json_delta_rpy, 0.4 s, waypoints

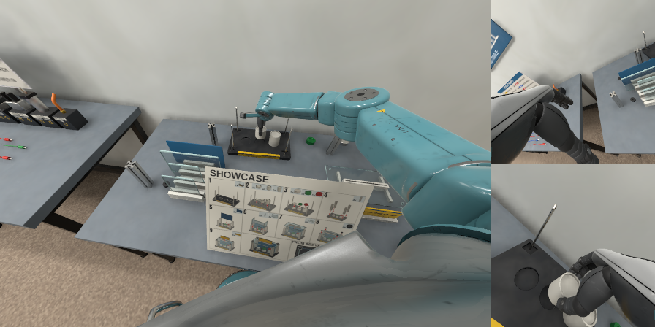R 670 -300 879, -1 0 -100, 88 -47 -1, 43, tips 16 17 124, 25 75 126, 6 75 125. L 423 377 1213, 0 0 -100, -100 0 0, 96, tips 15 12 123, 21 -106 124, 4 -106 125. Base. Head -20 52. Camera 128 -26 1389, 58 -21 -79, -34 -94 0

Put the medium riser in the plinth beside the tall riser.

{"right": {"position": {"x": -0.5, "y": -0.3, "z": -31.7}, "rotation": {"roll": 0.0, "pitch": -0.3, "yaw": -0.1}, "grip": 0.29, "thumb": {"thumb_x": 2.1, "thumb_y": 26.6, "thumb_z": -6.9}, "index": {"index_x": -1.7, "index_y": -13.7, "index_z": -2.5}, "middle": {"middle_x": 0.3, "middle_y": -13.7, "middle_z": -4.3}}, "left": {"position": {"x": -0.1, "y": 0.1, "z": -0.1}, "rotation": {"roll": -0.1, "pitch": 0.0, "yaw": 0.0}}, "base": {"forward": -0.3, "left": -0.1, "turn_left": 0.0}}
